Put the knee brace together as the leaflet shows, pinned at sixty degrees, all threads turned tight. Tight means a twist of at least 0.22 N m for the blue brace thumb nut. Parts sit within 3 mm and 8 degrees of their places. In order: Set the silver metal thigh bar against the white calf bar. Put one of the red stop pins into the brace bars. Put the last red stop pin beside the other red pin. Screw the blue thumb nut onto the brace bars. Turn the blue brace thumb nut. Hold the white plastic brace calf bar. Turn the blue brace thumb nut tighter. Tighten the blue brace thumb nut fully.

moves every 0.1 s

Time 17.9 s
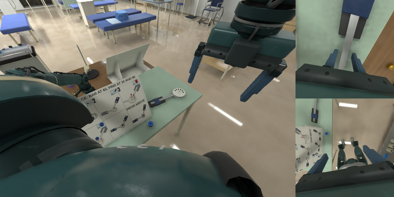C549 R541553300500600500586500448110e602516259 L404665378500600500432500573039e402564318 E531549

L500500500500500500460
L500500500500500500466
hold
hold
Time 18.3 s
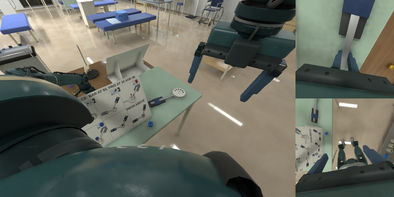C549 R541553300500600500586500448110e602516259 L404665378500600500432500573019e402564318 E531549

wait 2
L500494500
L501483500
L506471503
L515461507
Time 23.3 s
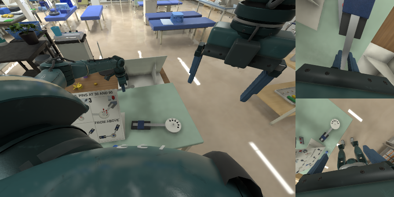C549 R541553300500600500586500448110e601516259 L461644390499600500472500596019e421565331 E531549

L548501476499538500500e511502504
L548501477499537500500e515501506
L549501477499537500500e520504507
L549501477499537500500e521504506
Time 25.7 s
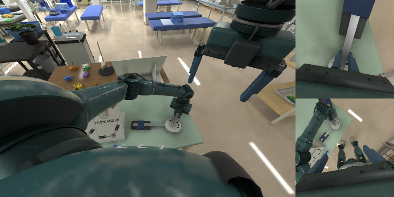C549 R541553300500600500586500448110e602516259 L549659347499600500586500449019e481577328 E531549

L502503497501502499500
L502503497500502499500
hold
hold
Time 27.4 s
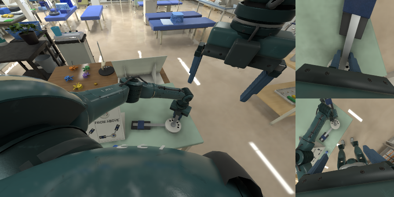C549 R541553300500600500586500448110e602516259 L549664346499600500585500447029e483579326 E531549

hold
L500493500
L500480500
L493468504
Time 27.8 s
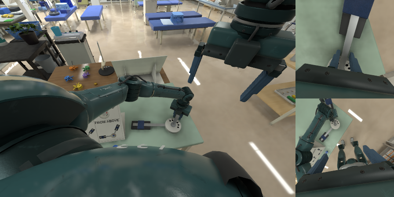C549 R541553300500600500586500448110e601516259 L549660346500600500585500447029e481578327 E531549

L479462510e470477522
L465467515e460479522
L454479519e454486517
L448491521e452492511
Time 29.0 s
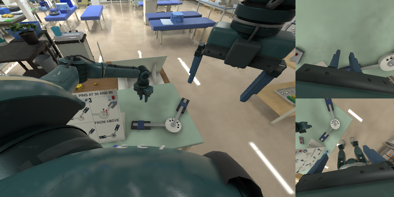C549 R541553300500600500586500448110e602516259 L492647371500600500585500447029e431563335 E531549

L446499518
L445499516
L444500513
L443500509
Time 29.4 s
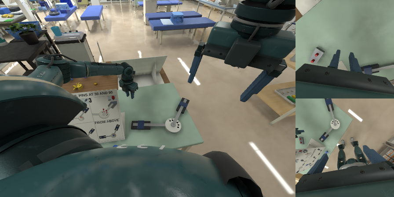C549 R541553300500600500586500448110e602516259 L469646377500600500585500447029e418561330 E531549

L443500505
L445502502
L449506499
L461511498
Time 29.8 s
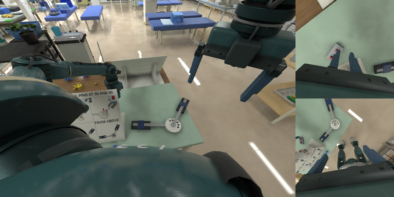C549 R541553300500600500586500448110e602516259 L447648379500600500585500447029e407558324 E531549

L478517499e497500497
L492516500
L498509500
hold
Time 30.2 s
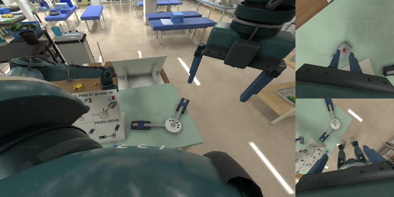C549 R541553300500600500586500448110e602516259 L441653378500600500585500447029e407559323 E531549

hold
hold
L499508499
L497516498
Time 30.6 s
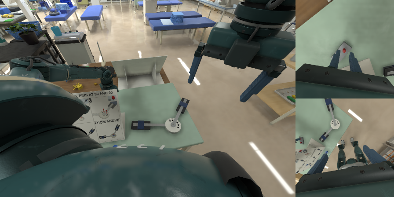C549 R541553300500600500586500448110e602516259 L440654378500600500585500447029e407559324 E531549

L498520498
L499517500
L501510500
L500504500
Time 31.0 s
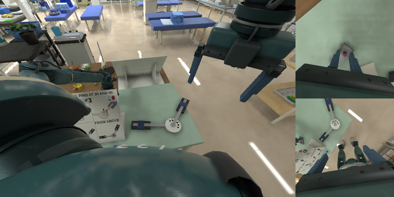C549 R541553300500600500586500448110e602516259 L440661378500600500585500447029e409562324 E531549

hold
hold
L500500500500500500472
hold
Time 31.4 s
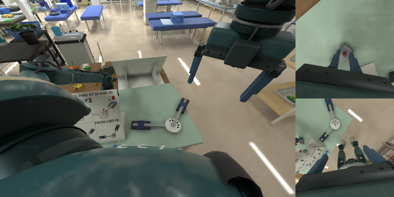C549 R541553300500600500586500448110e602516259 L440662378500600500585500447028e409562324 E531549

hold
hold
hold
hold
L500498500
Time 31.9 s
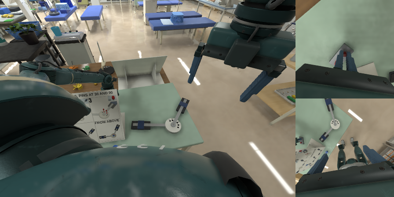C549 R541553300500600500586500448110e602516259 L440662378500600500585500447011e409562324 E531549

L500487500
L503476500
L516469500
L532468499
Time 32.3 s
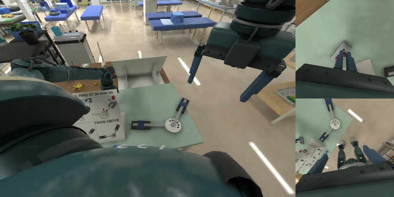C549 R541553300500600500586500448110e602516259 L442653378500600500585500447011e407559323 E531549

L545477498
L552489498e521501515
L555497499e528506517
L555499499
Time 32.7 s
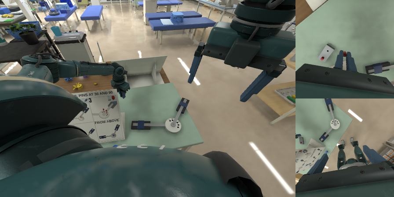C549 R541553300500600500586500448110e602516259 L460647377500600500585500447011e414559329 E531549

L555501497
L555500496
L555500493
L554500490
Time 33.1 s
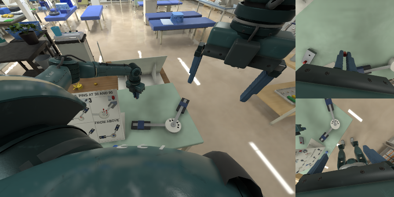C549 R541553300500600500586500448110e602516259 L485647375500600500585500447011e428563334 E531549

L552501486e535505509
L552501483
L550501478
L548501474
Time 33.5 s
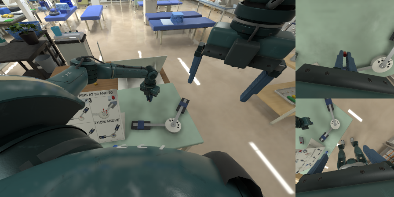C549 R541553300500600500586500448110e601516259 L507647368500600500585500447011e443566337 E531549

L546500471
L545500469e531505500
L544500466e532504499
L543501465e533505497
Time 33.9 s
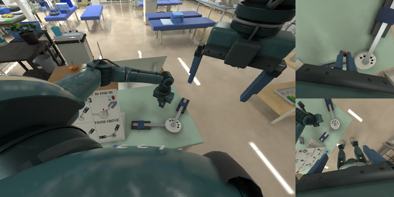C549 R541553300500600500586500448110e602516259 L523647357500600500585500447011e456568337 E531549

L541501466e533506495
L539502468e533506493
L536505470
L531509474
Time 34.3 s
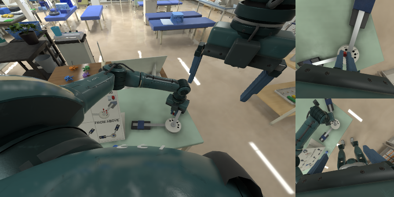C549 R541553300500600500586500448110e601516259 L542648341500600500585500447011e470571334 E531549

L520514482
L510516491
L504511497
hold
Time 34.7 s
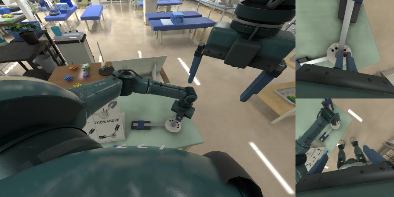C549 R541553300500600500586500448110e601516259 L548653336500600500585500447011e476575331 E531549

hold
hold
L499504499
L498509498
L498511498
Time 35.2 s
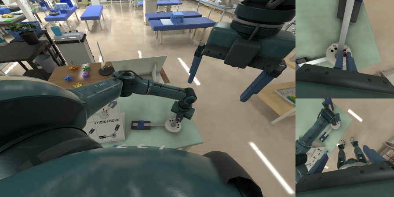C549 R541553300500600500586500448110e602516259 L548655335500600500585500447011e476576330 E531549

L499509499
L500509500
L500509500
L500506500
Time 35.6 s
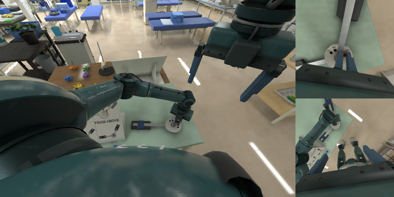C549 R541553300500600500586500448110e602516259 L548658335500600500585500447011e477578329 E531549

hold
hold
L500500500500500500515
hold
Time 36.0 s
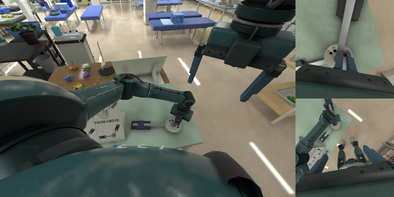C549 R541553300500600500586500448110e602516259 L548659335500600500585500447015e477578329 E531549

hold
hold
L500498500
L499488500
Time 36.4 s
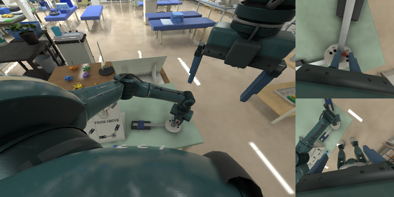C549 R541553300500600500586500448110e602516259 L547659335500600500585500447026e477578329 E531549

L496477502500498500500
L482472509500493500500e478483515
L466474515500487500500
L455482520500484500500
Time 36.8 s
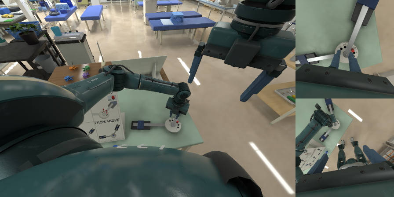C549 R541553300500600500586500448110e601516259 L538648340500600500591500458026e468572334 E531549

L451491521500482500500
L449498522500481501500
L449500522500482501500
L448500521500482500500e456492499
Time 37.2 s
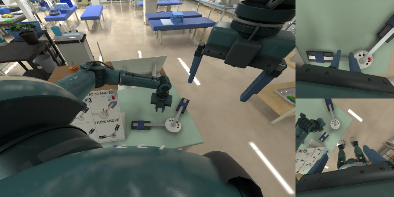C549 R541553300500600500586500448110e602516259 L517647349500600500599500484026e448570336 E531549

L449500522500481500500e457489497
L449499522500481500500
L449500521500482500500
L449500522500482500500
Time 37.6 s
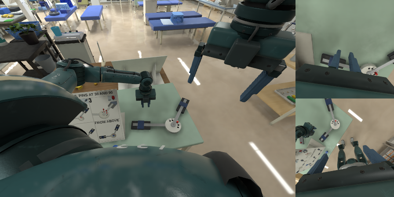C549 R541553300500600500586500448110e602516259 L496647358500600500599500511026e430566334 E531549

L449500521500482500500
L449499521500481500500
L448500519500481501500
L448500517500481501500e474488489
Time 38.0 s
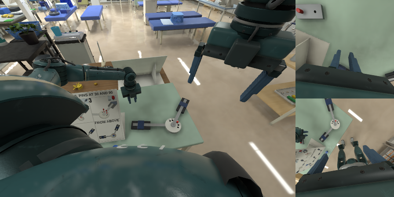C549 R541553300500600500586500448110e602516259 L474647367500600500593500537026e417563329 E531549

L447500515500482500500e474487488
L446499513501482500500e474487486
L446499510500481500500
L446499506500481500500
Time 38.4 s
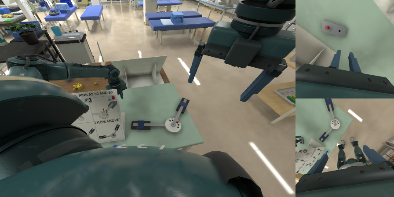C549 R541553300500600500586500448110e602516259 L452646372500600500579500561026e406557324 E531549

L446501503500482500500
L450504500501484500500
L457509500500486500500
L472514500500491500500
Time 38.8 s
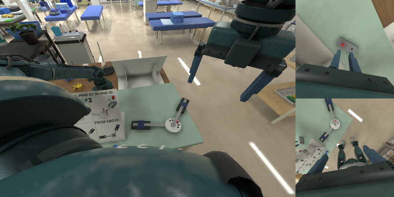C549 R541553300500600500586500448110e602516259 L432649372500600500564500577026e399554318 E531549

L487517500500495501500
L496512500
hold
L500500500
hold
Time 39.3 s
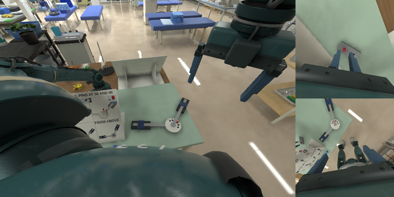C549 R541553300500600500586500448110e602516259 L431653372499600500562500579026e399555318 E531549

L500501500500500500503
L501509499
L501518499
L500521499
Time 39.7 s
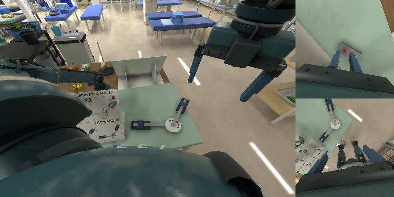C549 R541553300500600500586500448110e602516259 L431658372499600500562500579029e401557318 E531549

L500518499
L500510500
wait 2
L500500500
L500500500500500500471
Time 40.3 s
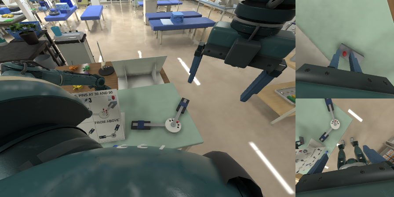C549 R541553300500600500586500448110e602516259 L431661372500600500562500579029e402560319 E531549

hold
hold
hold
hold
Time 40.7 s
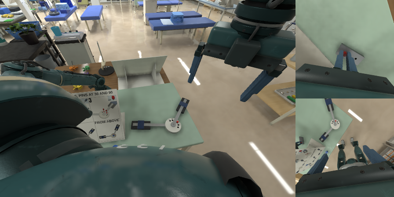C549 R541553300500600500586500448110e602516259 L431661372500600500562500579011e402560319 E531549

hold
L500498500
L500487500
L503474500
L517466501
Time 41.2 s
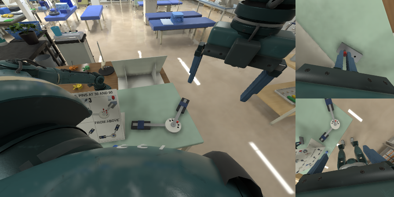C549 R541553300500600500586500448110e602516259 L431656371499600500562500579011e400557318 E531549

L533466502
L547477502
L554491501e520507516
L558500497e525508519
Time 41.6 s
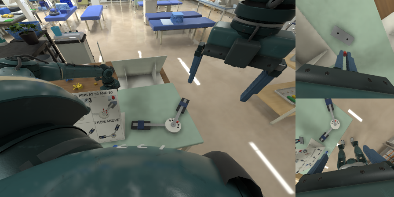C549 R541553300500600500586500448110e602516259 L448646372499600500562501579011e404557322 E531549

L558501493e526511517
L558501488e526512515
L556501485500500499500
L556500483
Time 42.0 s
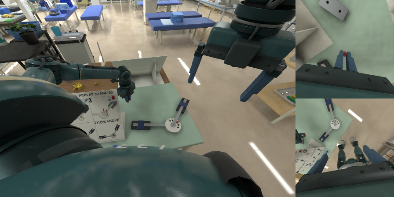C549 R541553300500600500586500448110e602516259 L472647368500600500562500579011e415561328 E531549

L555500481
L555500480
L554501479
L554501478e538509510
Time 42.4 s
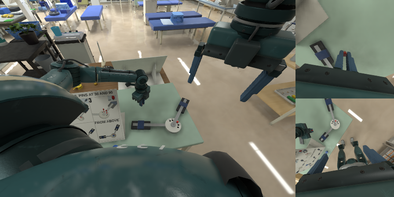C549 R541553300500600500586500448110e601516259 L495647359500600500562500579011e428567333 E531549

L554501478
L553500478
L553500478
L553501479
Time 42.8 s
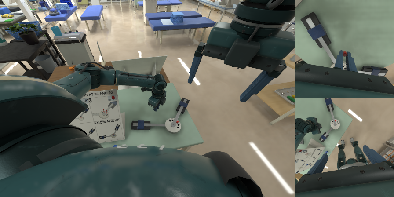C549 R541553300500600500586500448110e602516259 L515647351500600500562500579011e446571336 E531549

L552502479e547507499
L547505480e544506496
L540508483e539507493
L527514488
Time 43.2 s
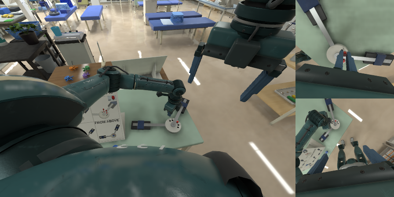C549 R541553300500600500586500448110e601516259 L537649342500600500562500579011e464574334 E531549

L515517494
L505512498
hold
hold
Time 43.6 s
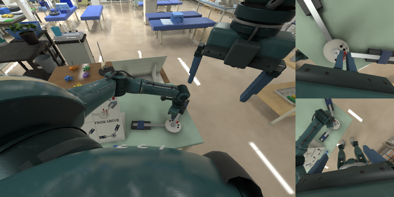C549 R541553300500600500586500448110e602516259 L541653340500600500562500579011e469577332 E531549

hold
hold
L500505499
L500510498
L499511498
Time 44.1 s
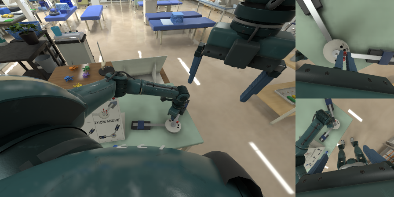C549 R541553300500600500586500448110e602516259 L541654340500600500562500579011e469578331 E531549

L500509500
L500509500
L500509500
L500506500
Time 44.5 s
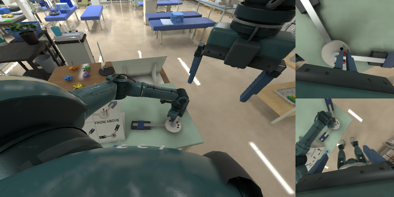C549 R541553300500600500586500448110e602516259 L541659339500600500562500579011e470580330 E531549

hold
hold
L500501500500500500515
hold
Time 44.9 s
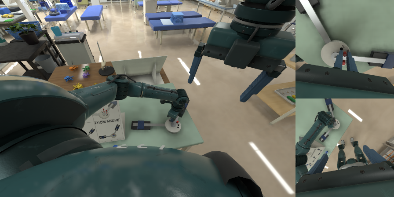C549 R541553300500600500586500448110e602516259 L541659339500600500562500579018e470580330 E531549

hold
hold
L499493499
L498481499
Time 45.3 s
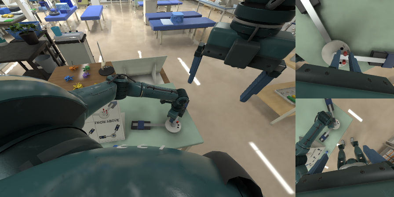C549 R541553300500600500586500448110e602516259 L541658339500600500562500578026e469580330 E531549

L489473495500501500500
L474471487500503500500e469485513
L460477480500505501500
L452487476500506501500
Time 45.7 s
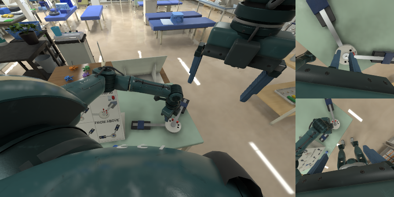C549 R541553300500600500586500448110e602516259 L529647333500600501566500575026e458574335 E531549

L450496474499506500500
L449499474499506500500
L449500474500506501500e455492496
L449500474500506501500e456489494
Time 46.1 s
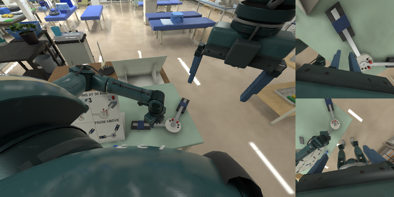C549 R541553300500600500586500448110e602516259 L510646324500600501571499570026e437572334 E531549

L449500474499507501500
L449500474499507501500
L449500475500506500500
L449500474500506500500
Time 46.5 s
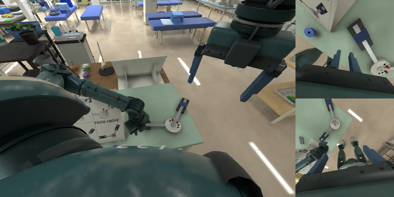C549 R541553300500600500586500448110e602516259 L486646312500600501578499562026e418567328 E531549

L449500474500506501500
L451501475500506501500
L454502477499506501500
L456504479499505501500
